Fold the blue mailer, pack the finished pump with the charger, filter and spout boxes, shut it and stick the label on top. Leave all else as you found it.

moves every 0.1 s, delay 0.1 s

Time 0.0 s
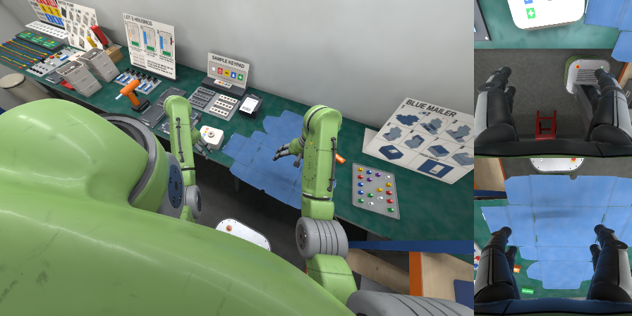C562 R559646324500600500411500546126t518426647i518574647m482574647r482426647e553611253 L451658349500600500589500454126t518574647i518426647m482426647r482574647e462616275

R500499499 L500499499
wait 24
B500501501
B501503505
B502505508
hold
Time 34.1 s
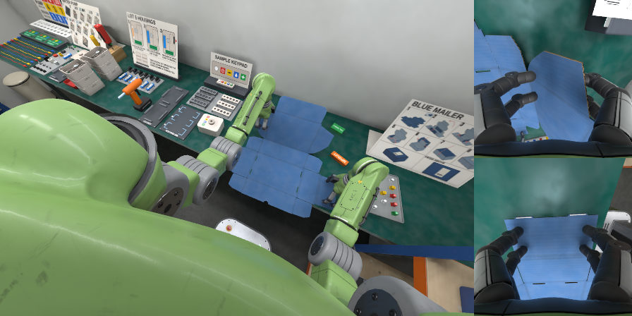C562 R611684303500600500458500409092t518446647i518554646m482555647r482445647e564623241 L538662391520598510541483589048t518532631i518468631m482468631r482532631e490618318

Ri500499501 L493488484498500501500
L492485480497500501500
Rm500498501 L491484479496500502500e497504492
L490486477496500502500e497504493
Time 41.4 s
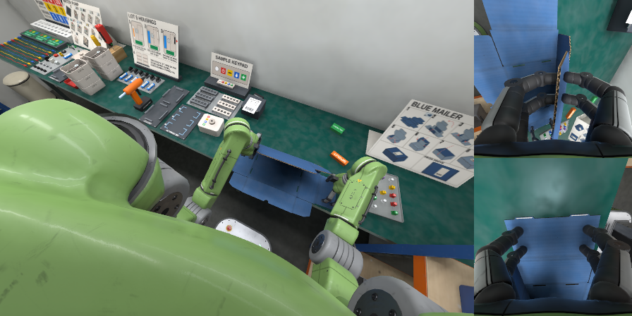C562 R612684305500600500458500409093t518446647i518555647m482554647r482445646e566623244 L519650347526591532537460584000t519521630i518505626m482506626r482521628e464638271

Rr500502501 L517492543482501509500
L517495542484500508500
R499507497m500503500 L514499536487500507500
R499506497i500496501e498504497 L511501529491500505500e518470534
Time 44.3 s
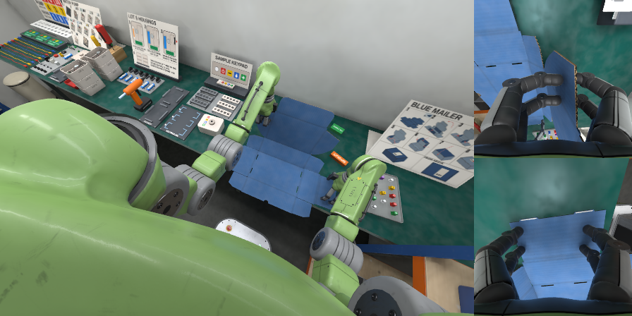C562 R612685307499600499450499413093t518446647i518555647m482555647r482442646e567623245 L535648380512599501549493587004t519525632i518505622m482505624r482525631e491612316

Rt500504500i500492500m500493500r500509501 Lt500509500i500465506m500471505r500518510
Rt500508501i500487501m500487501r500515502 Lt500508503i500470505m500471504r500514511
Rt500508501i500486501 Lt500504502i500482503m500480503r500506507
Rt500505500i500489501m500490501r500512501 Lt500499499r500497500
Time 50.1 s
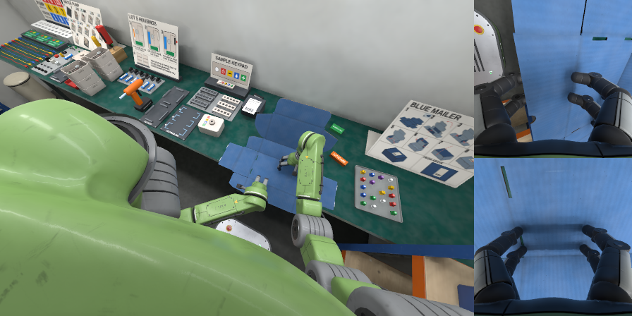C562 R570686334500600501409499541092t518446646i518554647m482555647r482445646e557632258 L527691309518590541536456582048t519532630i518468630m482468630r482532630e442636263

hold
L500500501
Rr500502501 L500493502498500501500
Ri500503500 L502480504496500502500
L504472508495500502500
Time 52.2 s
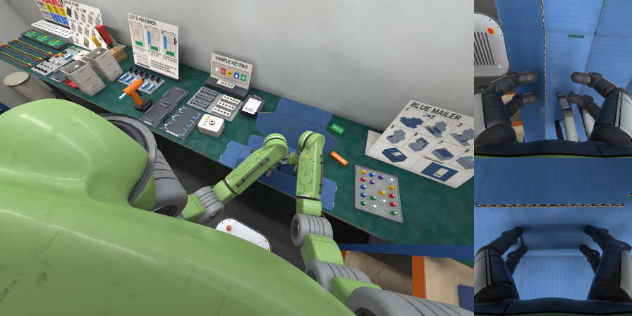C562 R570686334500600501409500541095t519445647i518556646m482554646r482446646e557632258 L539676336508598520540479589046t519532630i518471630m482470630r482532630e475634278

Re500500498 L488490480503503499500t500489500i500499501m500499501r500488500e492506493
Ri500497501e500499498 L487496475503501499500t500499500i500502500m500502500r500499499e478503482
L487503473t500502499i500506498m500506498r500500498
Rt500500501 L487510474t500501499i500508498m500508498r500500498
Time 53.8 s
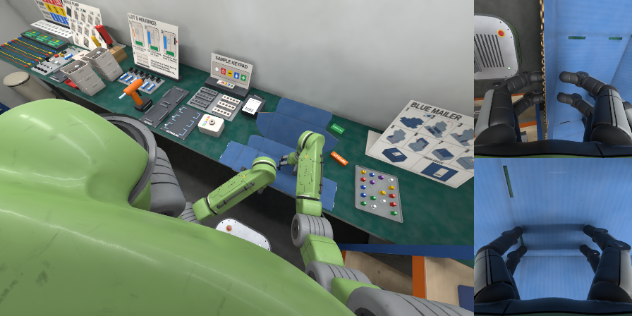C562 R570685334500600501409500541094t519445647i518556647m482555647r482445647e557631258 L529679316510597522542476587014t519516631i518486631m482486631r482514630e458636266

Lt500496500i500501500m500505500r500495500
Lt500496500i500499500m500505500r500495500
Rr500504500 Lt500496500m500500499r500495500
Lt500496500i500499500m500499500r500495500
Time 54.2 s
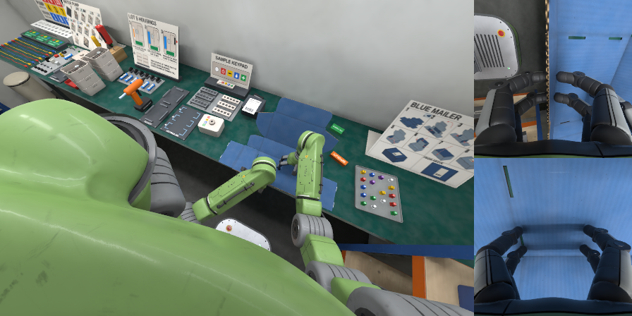C562 R570685334500600501409500541094t519445647i518555647m482555647r482445647e557631258 L529679316510597522542476587008t519511631i518487631m482490631r482509630e458636266

Ri500493501 Lt500496500
Lt500496500r500501500
Lt500499498i500504498m500504498r500497498
Lt500494495i500513493m500514492r500488492
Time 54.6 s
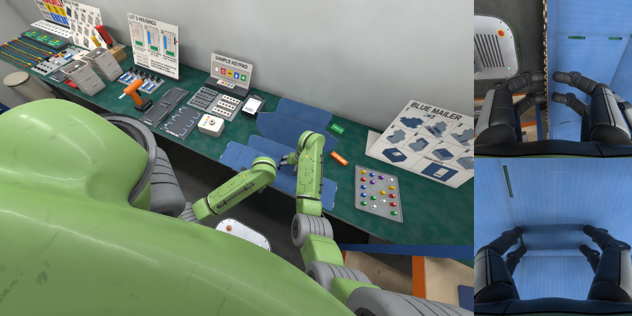C562 R570686334500600501409499541094t519445647i518556646m482555647r482445646e557631258 L529679316510597522542476587004t519506631i518486631m482488631r482506631e458636266

Lt499488490i500522485m500522484r500479484
Rr500505501 Lt499486489i500524482m500525480r500475479
Ri500492501 Li500522483m500524481
L500500499500501500500i500522484
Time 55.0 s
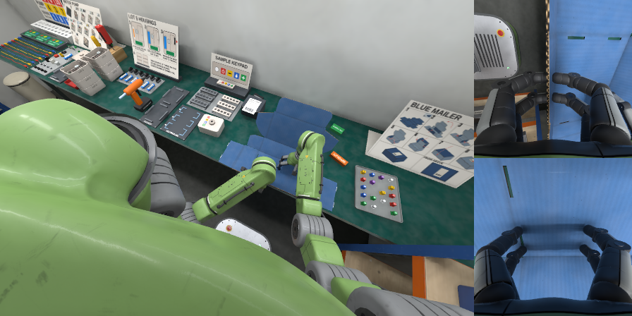C562 R570686334500600501409499541094t519445647i518555646m482555646r482445646e557631258 L529679317510597522542476588000t518505629i518491629m482491630r482506630e458636265

Rt500500499 Lt501486489m500524482
Rm500499500
Rt500503500i500493501m500497500r500506501 L500501499
Rt500508500i500490500m500491500r500510500 L502504502499500501500
R501505496t500512499i500487499m500488497r500513498 L503507505497500502500
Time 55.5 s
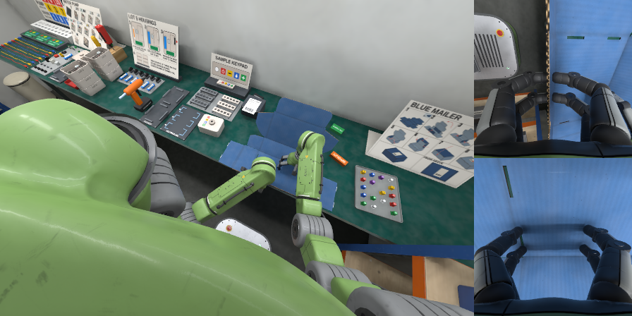C562 R570686334500600501409499541094t519446646i518555646m482554646r482445646e557631258 L529679317511597522542475587000t519505629i518491629m482491630r482506630e457636265

R501491497t500510498m500487495r500513498 L505508509492500504500
R502474498t500499500i500486493m500487489r500505498 L506508512488501506500
R506458498500497499500t500491501i500487486m500489487r500495502 L506508512491501505500
R511452494501493499500i500490486m500496493 L504509511
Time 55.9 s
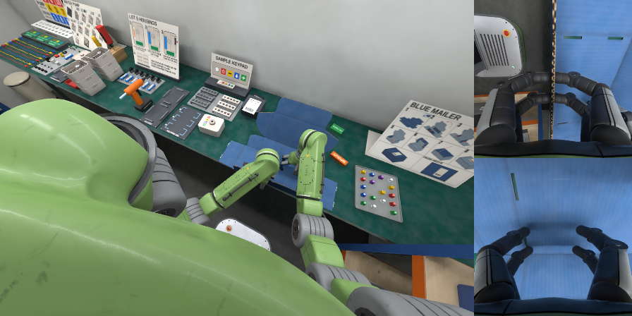C562 R570680333500600501409500541070t518456645i518542644m482539641r482457644e557630259 L531679320506599513543486589000t519505628i518490628m482491629r482506629e465635271

R519454487502488499500i500497493m500497494 L503508510499501500500
R526459480502482498500t500509500i500497501m500495499r500514499 L502507510
R527468474502474496500t500523499i500485499m500482495r500534494 L502507510501501500500
R524477471502468495500t500507500i500499498m500500499r500503500 L501506511501502500500
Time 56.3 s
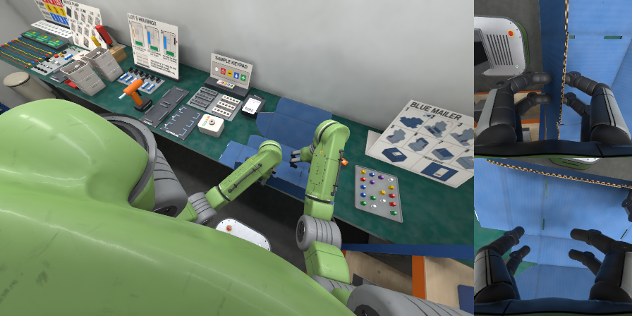C562 R577661327502600505403500524068t518449646i518533633m482532632r482453646e558625255 L532680324505600509544490589000t519506629i518490627m482490628r482506630e469634274

R518488470500464495500t500504493r500497494 L501505511
R513496471499462495500t500498494r500495488 L501505510501501500500
R510500472500462495500t500499497r500504486 L500504507t499484487i500521487m500524485r500473477
R508502473500463495500t500502496r500502493
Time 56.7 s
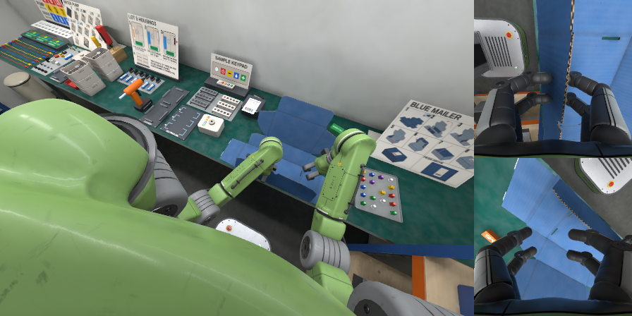C562 R586655315505599509404507473053t518461641i518530631m482530630r482464640e557622243 L533680328504600508546491588000t519507630i518490627m482490627r482507631e471634276

R506506472499463495500t500507491r500501496
R504510472499464495500t500513492i500492498m500492498r500507499
R500514475499469496500t500516494i500482493m500482493r500518493
R497516480498476497500t500500498i500502500m500502500r500499499
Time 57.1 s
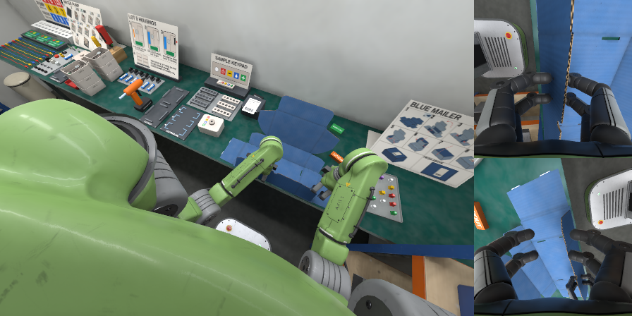C562 R589657302506599513435514426047t518468634i518530630m482530630r482469631e553622230 L533680328504600509546490588000t518507630i518490627m482490627r482507631e471634276

R498511489498487498500
R499504497499496499500t500493499
Rr500495501
hold
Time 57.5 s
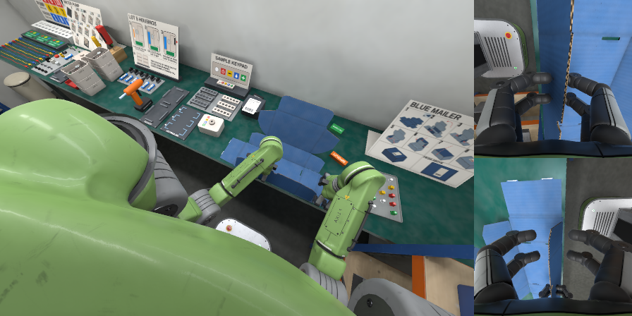C562 R588661297506599513454514412046t518469632i518531630m482530630r482470630e551623224 L533680328504600509546490588000t518507630i518490627m482490628r482506631e472634276

hold
Lt501484486i500521488m500524486
R499500502
hold
R500501501
R500501501
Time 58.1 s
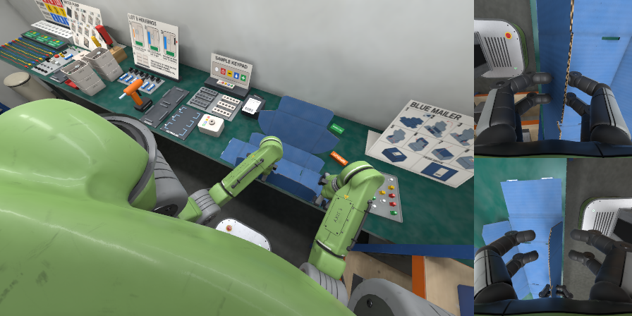C562 R588662297506599512454514412048t518468631i518532630m482532630r482468630e551623225 L533680328504600509546490588000t519507630i518490627m482490628r482507631e471634276

hold
hold
R499516499499500500500e498499496 L497505497e499503499
R499533499498500501500 L495505492
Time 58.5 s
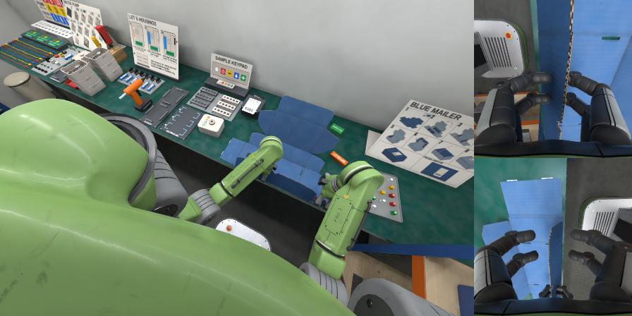C562 R588662297506599512454514413048t518468631i518532630m482532630r482468630e551624225 L533680328504600509546490588000t519507630i518490627m482490628r482506631e471634276

R501538505498500501500 L495505490
R503534514498500501500 L496506491t499485489i500522487m500524485r500474479
R505521527497500502500 L498507495
R505508536497500502500
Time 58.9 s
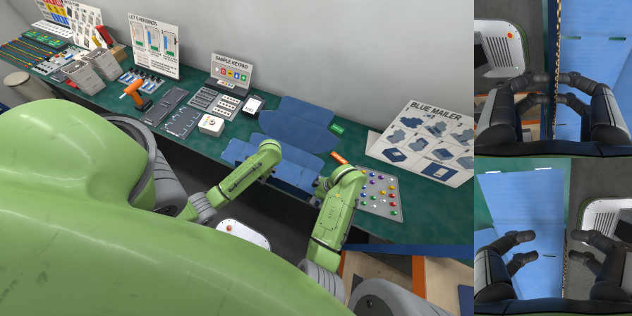C562 R589678301504600508453509412048t518468631i518532630m482532630r482468630e552627227 L531679325505599509546489588000t519505628i518490627m482491628r482505630e469635274

R497501539498500501500 L500508500500501500500
R486500537
R475500531500500500500m500498500
R471499523
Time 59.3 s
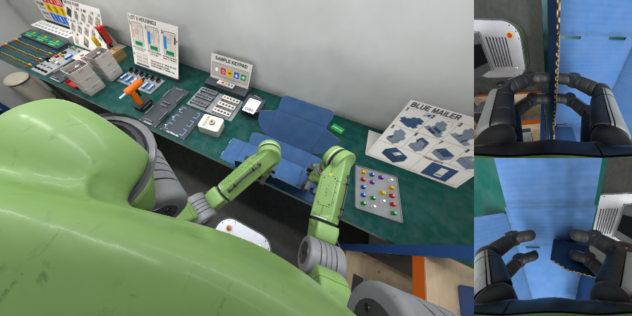C562 R585679316503600505453505412048t518468631i518532630m482534630r482468630e557626241 L531679324505599510546489588000t518505628i518490627m482491628r482505630e468635273

R480499514502500503500
R498500505503500505500m500499501
R525501494504500508500m500500501
R546502487506500510500
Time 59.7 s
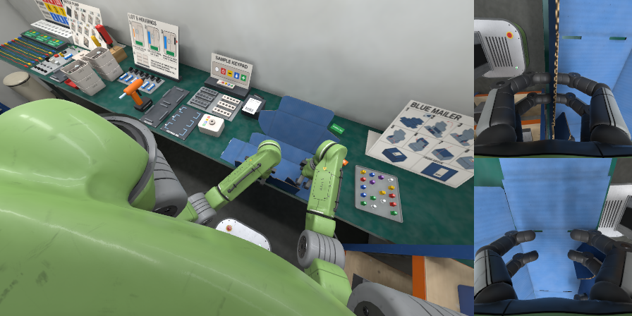C562 R581678321497600507454505411048t518468631i518532630m482531631r482468630e558626245 L532679324505599510546489588000t518505628i518490627m482491628r482505630e469635273

R554506486507500512500m500501500
R555511489507500512500
R553514497506499511500
R550513508506499510500
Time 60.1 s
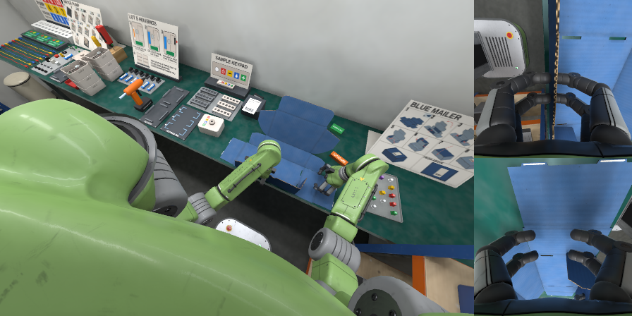C562 R604682316479596517453505412048t518468631i518532630m482532631r482468630e567626245 L531679324505599510546489588000t518505628i518490627m482491628r482505630e469635273

R541508526504500507500
R527504540
R504501540501500500500
R482500530
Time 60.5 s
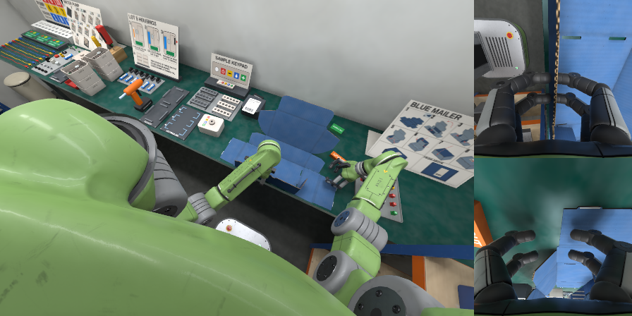C562 R618685328469593521454504412048t518468631i518532630m482532631r482468630e584619258 L531679324505599510546489588000t518505628i518490627m482491628r482505630e468635273

R471498515500501498500e483511500
R470495502500501497500
R474493487
R478491476500500497500
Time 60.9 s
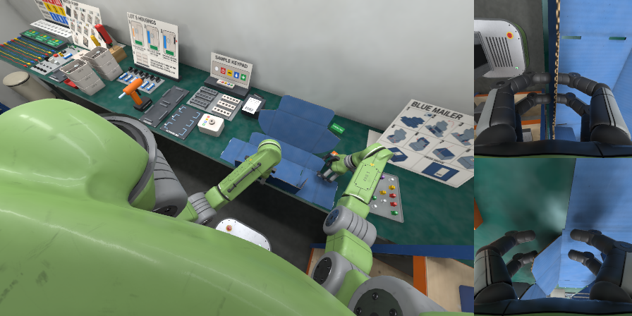C562 R607683333472594521453506412048t518468631i518532630m482532631r482468630e579621260 L531678324505599510546489588000t518505628i518490627m482491628r482505630e469635273

R479491472499500496500
R477493473498500495500
R472498478497500492500
R468502484496501490500r500502500
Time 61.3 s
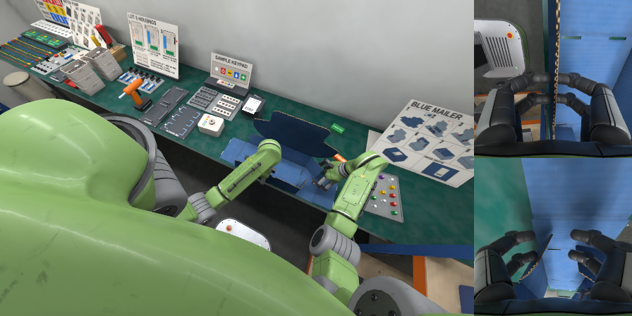C562 R597679321480596520453509412048t518468631i518532630m482532631r482467631e568626248 L531678324505599510546489588000t518505628i518490627m482491628r482505630e469635273

R467505496496501490500
R467507509496500492500
R469509518497500494500r500502500
R472509522497500496500
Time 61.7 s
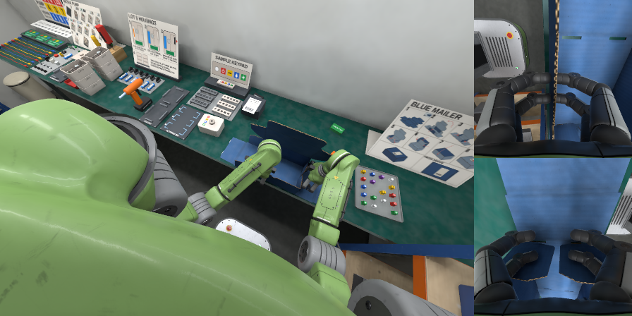C562 R584681321494599515453511412048t518468631i518532630m482532631r482468631e559629241 L531678325505599510546489588000t518505628i518490627m482491628r482505630e469635274

R476509523498500497500
R481507520499500498500
R489504512500500499500
Rm500501499
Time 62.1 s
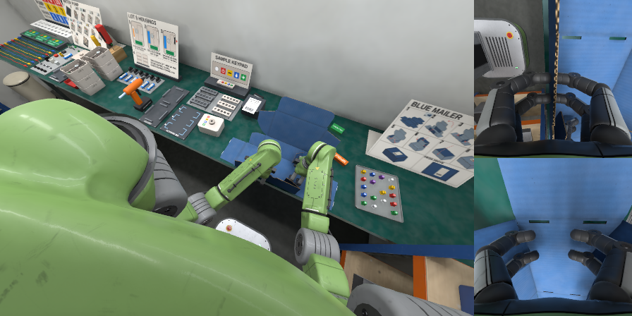C562 R575685329498599513454510412048t518468631i518532630m482532631r482469631e557629247 L531678324505599510546489588000t518505628i518490627m482491628r482505630e469635273

R500500500500500500500r500499499
R501500500
hold
Rr500498500
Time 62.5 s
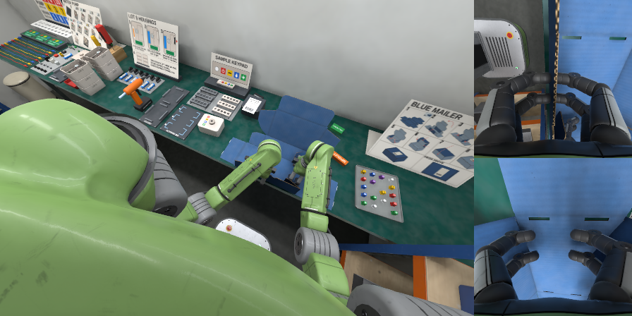C562 R574685330498599513454511412048t518468631i518532630m482532630r482469630e557629248 L531678324505599510546489588000t518505628i518490627m482491628r482505630e469635273

Rr500498501
hold
Rm500500501
R501500500
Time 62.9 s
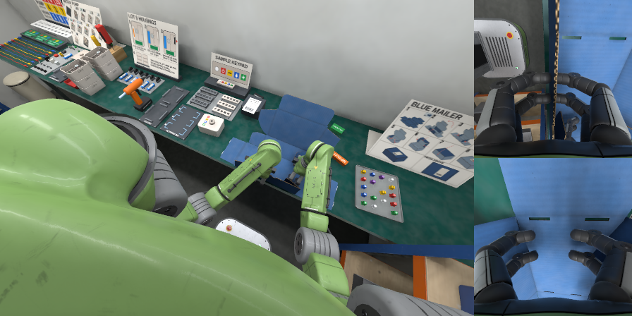C562 R574685330498599513454511412048t518468631i518532630m482532630r482468630e557629248 L531678324505599510546489588000t518505628i518490627m482491628r482505630e469635273

R508495491500500501500
R517489480499499502500
R526485472499500503500
R534482470498503504500
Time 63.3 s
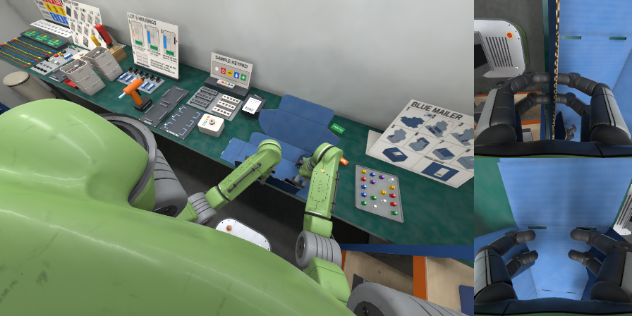C562 R579681324496599512454509412048t518468631i518532630m482532631r482468631e557629245 L531678324505599510546489588000t518505628i518490627m482491628r482505630e469635273

R537480473497513506500
R538477478497524508500r500501500
R533479483495532509500
R526482487494535509500
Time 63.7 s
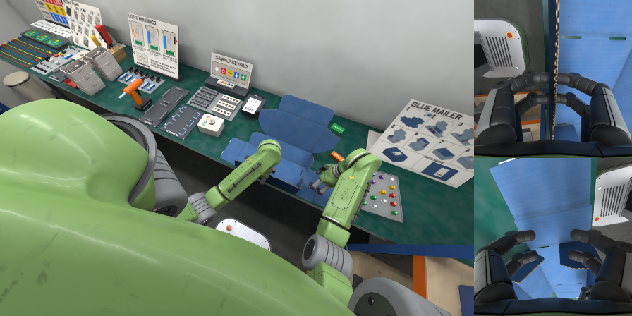C562 R595672313489599512432501426048t518468631i518532630m482532631r482468631e561626241 L531678324505599510546489588000t518505628i518490627m482491628r482505630e469635273

R519486491494536508500
R514490494493536507500
R510492496493536506500 L500505498501500500500
R509492496493535506500 L499501497502499499500
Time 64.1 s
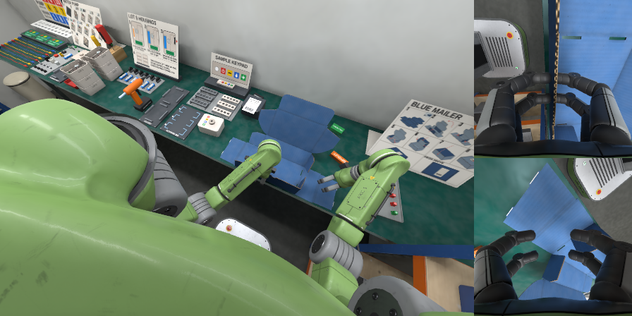C562 R602666309483598511405487473048t518468631i518532630m482532631r482468631e566624243 L531678324505599510546489588000t518505628i518490627m482491628r482505630e469635273

R508493496493535507500 L498498497501499497500
R509493496494535507500e507496502 L497494498499500495500
R515500492495530508500e510494500 L495491499498500492500i500522485m500524482e496499497
R521509487497524510500e514500499 L494491500496500490500e490499493
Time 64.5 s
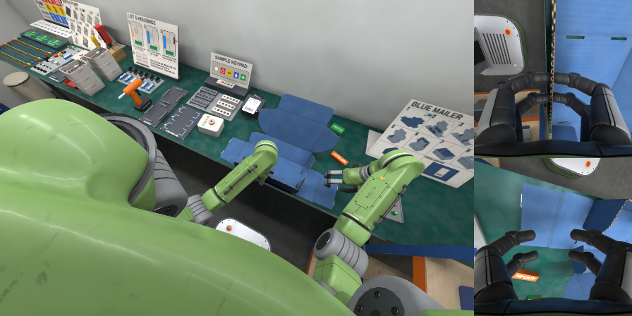C562 R606664306479597511407476527048t518468631i518532630m482532631r482468631e568623244 L530677323510599510545487588000t518505629i518491628m482491630r482505631e465635271

R520521487500515509500e513507498 L495495500497500493500e493499495
R515529491502506506500 Le498498498
R508532496
R501530499501499500500
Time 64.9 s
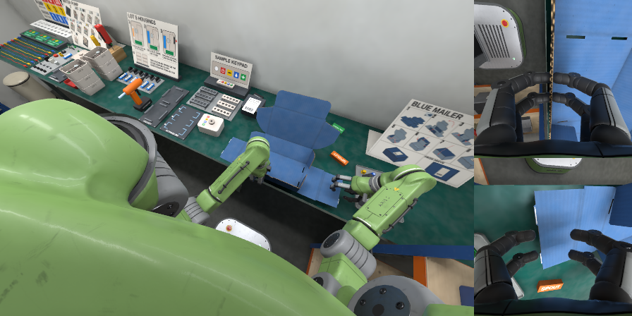C562 R614673302469594516417465544048t518468631i518532630m482532631r482468631e574624243 L529674323518598507544486589000t518505629i518491628m482491630r482505631e463634269

R493521502 L499500500
R485511506
R481504508 Li500522484m500524480r500475477
R482500508
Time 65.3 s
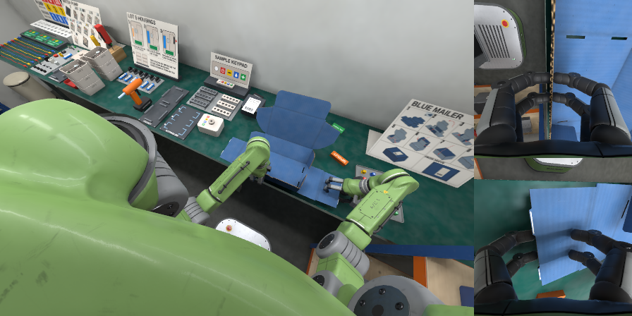C562 R610681304469594516416465543048t518468631i518532630m482532631r482468631e572628243 L529674323517598507544486589000t518505629i518491628m482491630r482505631e463634269

R488498505
hold
hold
hold
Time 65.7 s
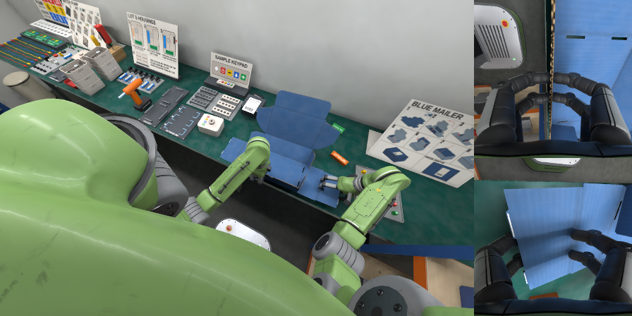C562 R606681306469594516416466543048t518468631i518532630m482532631r482468631e570629242 L529674323517598507544486589000t518505629i518491628m482491630r482505631e463634269

hold
L498500499
R499499499 L497500499
L498500499
R499499499 L499500499
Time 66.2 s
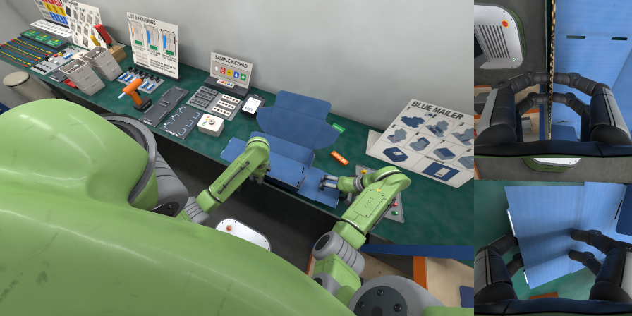C562 R606681306469594516416465543048t518468631i518532630m482532631r482468631e570629242 L528674323517598507544486589000t518505629i518491628m482491630r482505631e462634268

hold
hold
R493487502 L502503498502499504500
R487475505 L504506497504499508500
R483472508499500498500 L504508497504500508500
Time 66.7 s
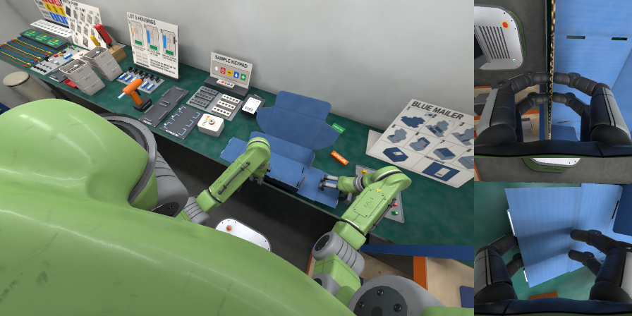C562 R605679306469594516416465543048t518468631i518532630m482532631r482468631e570629242 L529675323515599509544486589000t518505629i518491628m482491630r482505631e463634269

R480473510498500498500 L503508498502500505500
R477474511498500497500 L501508500499500503500
R475476512498500497500 L501508501497500502500t500487490m500525480r500475478
R473480513498500497500 L500508501
